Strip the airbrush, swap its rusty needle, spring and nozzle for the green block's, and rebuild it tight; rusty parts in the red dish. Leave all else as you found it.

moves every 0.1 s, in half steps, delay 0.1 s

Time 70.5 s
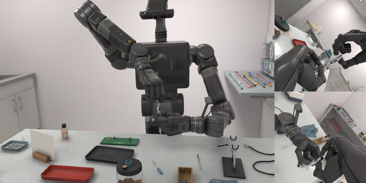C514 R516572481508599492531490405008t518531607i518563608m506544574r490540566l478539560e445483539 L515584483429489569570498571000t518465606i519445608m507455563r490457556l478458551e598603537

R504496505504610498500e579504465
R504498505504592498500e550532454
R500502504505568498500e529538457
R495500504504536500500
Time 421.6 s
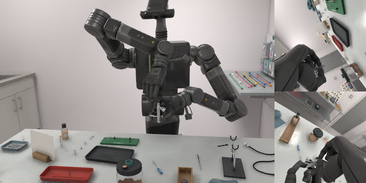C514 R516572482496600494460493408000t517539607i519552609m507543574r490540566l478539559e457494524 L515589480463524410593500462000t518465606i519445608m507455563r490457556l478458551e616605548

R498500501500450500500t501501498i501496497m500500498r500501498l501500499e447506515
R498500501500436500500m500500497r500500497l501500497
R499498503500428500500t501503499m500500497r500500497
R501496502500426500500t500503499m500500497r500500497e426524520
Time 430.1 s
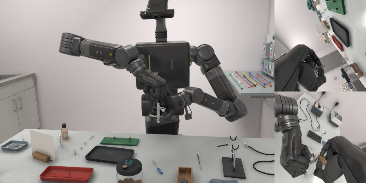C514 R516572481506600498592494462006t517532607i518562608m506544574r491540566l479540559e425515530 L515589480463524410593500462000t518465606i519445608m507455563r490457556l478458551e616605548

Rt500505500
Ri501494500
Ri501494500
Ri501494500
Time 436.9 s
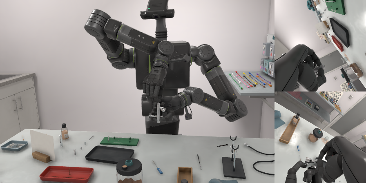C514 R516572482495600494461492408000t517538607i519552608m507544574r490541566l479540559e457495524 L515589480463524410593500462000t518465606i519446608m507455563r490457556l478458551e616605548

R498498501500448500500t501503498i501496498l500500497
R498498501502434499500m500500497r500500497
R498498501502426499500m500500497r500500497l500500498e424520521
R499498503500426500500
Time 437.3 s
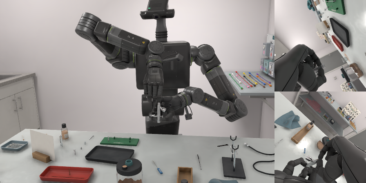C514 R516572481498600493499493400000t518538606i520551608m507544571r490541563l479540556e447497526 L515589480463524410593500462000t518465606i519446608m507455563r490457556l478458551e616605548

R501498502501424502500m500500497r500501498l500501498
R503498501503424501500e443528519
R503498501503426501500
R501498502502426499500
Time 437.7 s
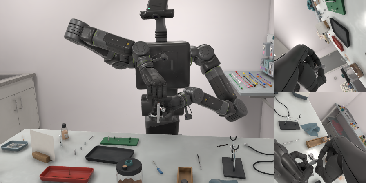C514 R516572481500600494550495414000t518538606i520551608m507544567r490541560l478541554e433502530 L515589480463524410593500462000t518465606i519446608m507455563r490457556l478458551e616605548

R503498501500428500500
R503498501500428500500e471566489
R503498501500428500500
R501500502502426499500
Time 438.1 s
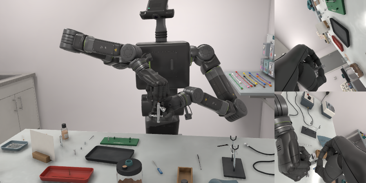C514 R517572481503600496586496449000t518538606i520551608m507544567r490541560l478541554e426511530 L515589480463524410593500462000t518465606i519446608m507455563r490457556l478458551e616605548

R502500504500424500500
R502498505500424500500
R502498505501424502500
R503498503501424502500e551528462
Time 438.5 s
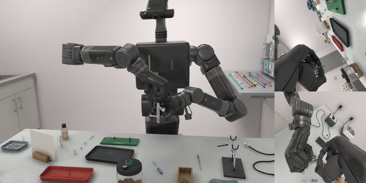C514 R517572482504600499600496500000t518538606i520551608m507544567r490541560l478541554e427525525 L515589480463524410593500462000t518465606i519445608m507455563r490457556l478458551e616605548

R503498503503424501500
R502498504503424501500
R502500504501424502500e572510466
R502498504500426500500
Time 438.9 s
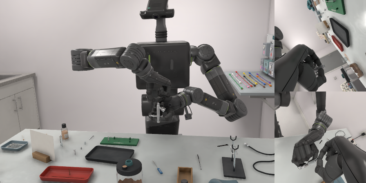C514 R517572482503600503585495552000t518538606i520551608m507544567r490541560l478541554e439531517 L515589480463524410593500462000t518465606i519445608m507455563r490457556l478458551e616605548

R500498504501426502500
R500498504501426502500e582488477
R500500504501424502500
R500498504501426502500
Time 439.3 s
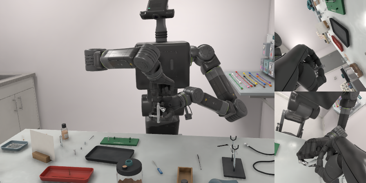C514 R517572482501600505547495588000t518538606i520551608m507544567r490541560l478541554e454531512 L515589480463524410593500462000t518465606i519445608m507455563r490457556l478458551e616605548

R500500504501436502500e565488493
R500498504501448502500e553464501
R497498503500468500500e534460502
hold
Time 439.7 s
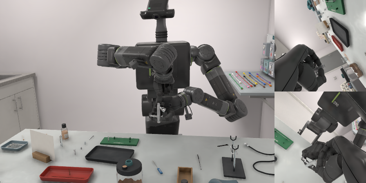C514 R517572483498600506506494600000t518538606i520551608m507544567r490541560l478541554e468527510 L515589480463524410593500462000t518465606i519445608m507455563r490457556l478458551e616605548

hold
hold
hold
R499498503
R497498503
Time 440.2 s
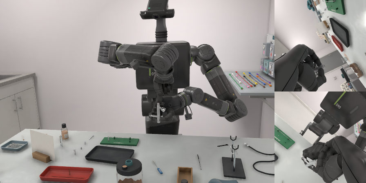C514 R517572483498600506504494600000t518538606i520551608m507544567r490541560l478541554e470524510 L515589480463524410593500462000t518465606i519445608m507455563r490457556l478458551e616605548

hold
hold
hold
Rt500502499i500498499
Rt500501500i500499500
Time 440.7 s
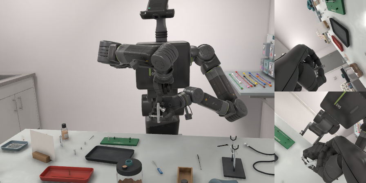C514 R517572483498600506504495600000t518538606i520551608m507544567r490541560l478541554e469524510 L515589480463524410593500462000t518465606i519445608m507455563r490457556l478458551e616605548

Rt500499500i500501500
Rt500498500i500502500
Rt500497500i500503500
Rt500496500i499506500m500500501r500500501l500500501
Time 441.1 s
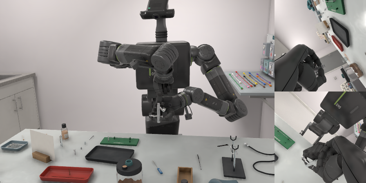C514 R517572483498600506504495600000t518537606i519552608m507544567r490541560l478541554e469524510 L515589480463524410593500462000t518465606i519445608m507455563r490457556l478458551e616605548

Rt500494500i499509500m500500504r500500502l500499502
Rt500496500m500500505r500500503l501498503
Rt500499500m500500505l501499503
Rr500500502
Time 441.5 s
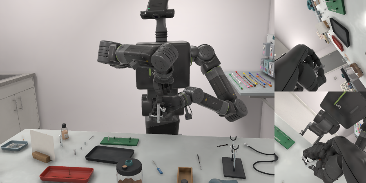C514 R517572483498600506504494600005t518532606i518561608m507544571r490541562l478540556e469524510 L515589480463524410593500462000t518465606i519445608m507455563r490457556l478458551e616605548

Rr500500502l500500502
hold
Rm499500501r500499501
Rr500499501
Rm500500501
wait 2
R501500502
R503500501501500502500
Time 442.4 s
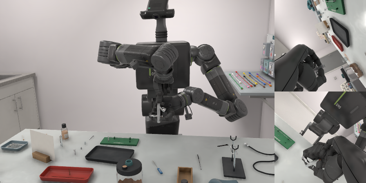C514 R517572483498600506504495600005t518532606i518562608m506543574r490540566l479539559e469524510 L515589480463524410593500462000t518465606i519445608m507455563r490457556l478458551e616605548

hold
hold
hold
Rt500502500i500497500
Rt500505500i500495500
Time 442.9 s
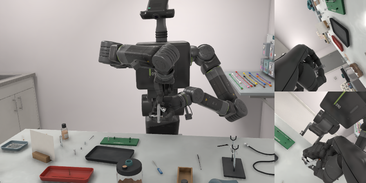C514 R517572483497600506504494600005t518532606i518562608m506543574r490540566l479539559e470524510 L515589480463524410593500462000t518465606i519445608m507455563r490457556l478458551e616605548

Rt500504500i500495500 Lt501480488i505521482
Rt500503500i501494499
Ri501494499
Rt500501500i501495500
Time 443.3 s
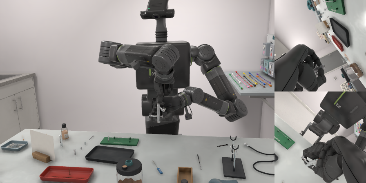C514 R517572483498600506504494600000t518537606i519555608m507543574r490540566l479539559e470524510 L515589480463524410593500462000t518465606i519446608m507455563r490457556l478458551e616605548

Rt500502500i500497500
Rt500502500i500498500
Rt500501500
Rt500501499i500498499m500500499r500500499
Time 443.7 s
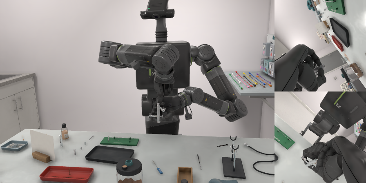C514 R517572483498600506504494600000t518538607i519552608m507543574r490540566l479539559e470524510 L515589480463524410593500462000t518465606i519446608m507455563r490457556l478458551e616605548

Rm500500497r500500498l500500498
Rt500502499i500497499r500500497
Rm500500497l501500498
Rr500501498l500501498
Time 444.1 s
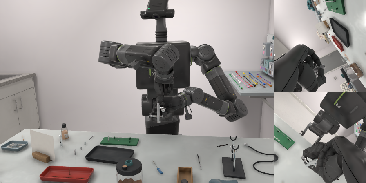C514 R517572483498600506504494600000t517538606i519551608m507544572r490540563l478539558e470524510 L515589480463524410593500462000t518465606i519446608m507455563r490457556l478458551e616605548

Rm500500498
hold
hold
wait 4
R499498503
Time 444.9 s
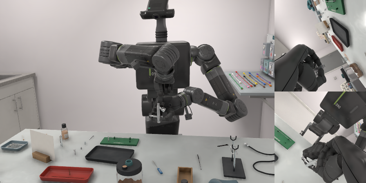C514 R517572483498600506504494600000t517538606i519551608m507544570r490541562l478540556e470524510 L515589480463524410593500462000t518465606i519446608m507455563r490457556l478458551e616605548

R499496503
Re503494501
hold
hold
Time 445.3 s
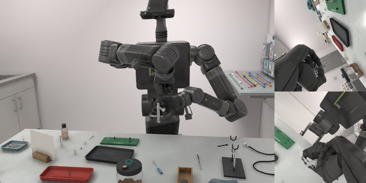C514 R517572483497600506504494600000t517538606i519551608m507544570r490541562l478540556e470524510 L515589480463524410593500462000t518465606i519445608m507455563r490457556l478458551e616605548

hold
hold
R499496503
hold
R499496503
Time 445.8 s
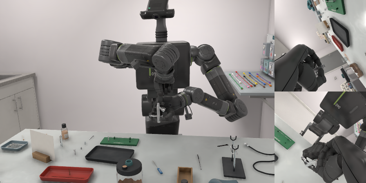C514 R517572483498600506504494600000t517538606i519551608m507544570r490541562l478540556e470523510 L515589480463524410593500462000t518465606i519445608m507455563r490457556l478458551e616605548

hold
hold
R498496501
R498494501
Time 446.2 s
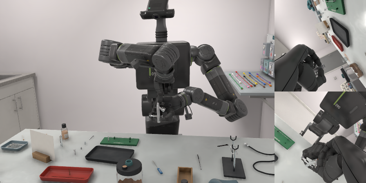C514 R517571483498600506504494600000t517538606i519551608m507544570r490541562l478540556e470523510 L515589480463524410593500462000t518465606i519445608m507455563r490457556l478458551e616605548

R499488503e503488503
R500482504e504480505
R500478504e507474506
R499478503e509476505
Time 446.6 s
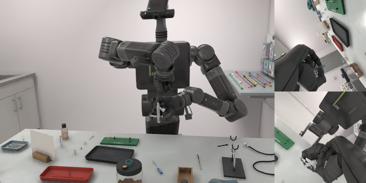C514 R517569483498600506504494600000t517538606i519551608m507544570r490541562l478540556e471521511 L515589480463524410593500462000t518465606i519445608m507455563r490457556l478458551e616605548

R499482503e508484503
R499488503e506488504
hold
hold
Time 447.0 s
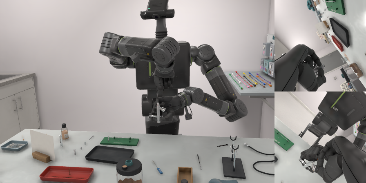C514 R517566483497600506504494600000t517538606i519551608m507544570r490541562l478540556e472517512 L515589480463524410593500462000t518465606i519445608m507455563r490457556l478458551e616605548

hold
R486498498500508500500
R470498491500518500500
R445500481499534498500
